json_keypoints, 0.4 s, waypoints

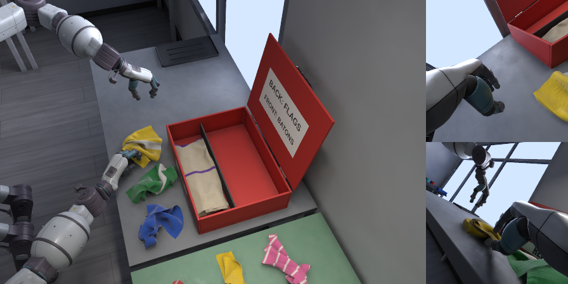R 664 -123 42, 58 49 -65, 51 41 76, 22, tips 21 37 153, 30 79 155, 6 79 154. L 784 162 112, 0 1 -100, -100 0 0, 40, tips 21 -28 153, 29 -88 155, 6 -89 154. Base. Camera 691 -1050 1254, 20 59 -78, 95 -32 0
{"right": {"points": [594.4, -181.6, 119.8, 653.4, -131.5, 25.7, 674.5, -114.4, 57.3], "thumb": [21.0, 37.2, 152.9], "index": [30.0, 79.2, 154.9], "middle": [5.8, 79.3, 154.1]}, "left": {"points": [784.2, 160.9, 231.7, 754.2, 161.6, 111.7, 814.4, 161.9, 111.7], "thumb": [21.3, -27.6, 153.2], "index": [29.5, -87.9, 154.8], "middle": [5.9, -88.5, 154.3]}, "base": [0.0, 0.0, 0.000]}

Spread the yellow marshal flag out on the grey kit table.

{"right": {"points": [594.5, -183.5, 115.2, 654.6, -132.8, 22.3, 674.8, -115.5, 54.0], "thumb": [20.9, 37.2, 152.9], "index": [30.0, 79.6, 154.1], "middle": [5.8, 78.5, 153.9]}, "left": {"points": [784.0, 160.9, 231.7, 753.9, 161.6, 111.6, 814.2, 161.9, 111.7], "thumb": [21.3, -28.0, 153.6], "middle": [5.9, -88.2, 153.6]}, "base": [0.1, -0.2, 0.000]}
